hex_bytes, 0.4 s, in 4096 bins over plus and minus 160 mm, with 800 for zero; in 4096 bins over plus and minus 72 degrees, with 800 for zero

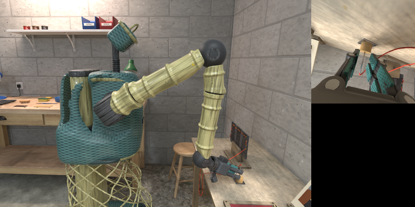R 414 562 912, 84 46 27, -30 -1 95, 30. Base. Camera 1326, 0 22 98, 100 0 0

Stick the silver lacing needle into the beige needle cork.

7247D75BC80399E805710800800800
